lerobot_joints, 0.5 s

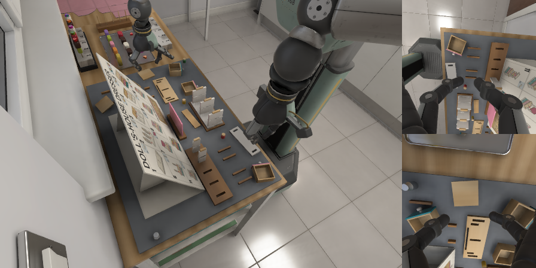R joints 107 38 -126 91 -66 10 -50, 575 -288 876, 1 -4 -100, -98 -19 0, 63, tips 0 -41 139, 23 103 129, 0 40 141, -23 103 129. L joints 130 53 -123 123 -77 19 -23, 445 276 1011, 0 0 -100, 100 2 0, 16, tips 0 17 145, 23 -103 129, 0 -16 147, -23 -103 129. Torso joints 718. Base. Camera 747 492 1471, -29 -51 -81, -89 44 5
{"right_j1.pos": 106.5, "right_j2.pos": 37.8, "right_j3.pos": -125.7, "right_j4.pos": 90.6, "right_j5.pos": -65.8, "right_j6.pos": 10.5, "right_j7.pos": -49.8, "right_grip.pos": 50, "right_thumb_x.pos": 0.0, "right_thumb_y.pos": -40.9, "right_thumb_z.pos": 139.5, "right_index_x.pos": 23.0, "right_index_y.pos": 102.6, "right_index_z.pos": 129.0, "right_middle_x.pos": 0.0, "right_middle_y.pos": 39.9, "right_middle_z.pos": 140.5, "right_ring_x.pos": -23.0, "right_ring_y.pos": 102.9, "right_ring_z.pos": 128.9, "left_j1.pos": 129.7, "left_j2.pos": 52.6, "left_j3.pos": -123.0, "left_j4.pos": 123.4, "left_j5.pos": -77.0, "left_j6.pos": 18.7, "left_j7.pos": -22.7, "left_grip.pos": 13, "left_thumb_x.pos": 0.0, "left_thumb_y.pos": 17.3, "left_thumb_z.pos": 145.2, "left_index_x.pos": 23.0, "left_index_y.pos": -103.1, "left_index_z.pos": 128.6, "left_middle_x.pos": 0.0, "left_middle_y.pos": -16.4, "left_middle_z.pos": 147.0, "left_ring_x.pos": -23.0, "left_ring_y.pos": -102.6, "left_ring_z.pos": 129.2, "t1.pos": 717.7, "forward.pos": 0.0, "left.pos": 0.0, "turn_left.pos": 0.0}

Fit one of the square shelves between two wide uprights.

{"right_j1.pos": 100.4, "right_j2.pos": 40.9, "right_j3.pos": -123.2, "right_j4.pos": 82.3, "right_j5.pos": -65.0, "right_j6.pos": 10.9, "right_j7.pos": -60.9, "right_grip.pos": 50, "right_thumb_x.pos": 0.0, "right_thumb_y.pos": -40.8, "right_thumb_z.pos": 139.6, "right_index_x.pos": 23.0, "right_index_y.pos": 102.3, "right_index_z.pos": 129.8, "right_middle_x.pos": 0.0, "right_middle_y.pos": 39.7, "right_middle_z.pos": 140.5, "right_ring_x.pos": -23.0, "right_ring_y.pos": 103.1, "right_ring_z.pos": 129.2, "left_j1.pos": 129.6, "left_j2.pos": 52.6, "left_j3.pos": -123.1, "left_j4.pos": 123.4, "left_j5.pos": -77.0, "left_j6.pos": 18.6, "left_j7.pos": -22.6, "left_grip.pos": 13, "left_thumb_x.pos": 0.0, "left_thumb_y.pos": 17.2, "left_thumb_z.pos": 145.2, "left_index_x.pos": 23.0, "left_index_y.pos": -103.6, "left_index_z.pos": 128.9, "left_middle_x.pos": 0.0, "left_middle_y.pos": -16.3, "left_middle_z.pos": 147.0, "left_ring_x.pos": -23.0, "left_ring_y.pos": -101.9, "left_ring_z.pos": 129.5, "t1.pos": 718.7, "forward.pos": 0.0, "left.pos": 0.0, "turn_left.pos": 0.0}
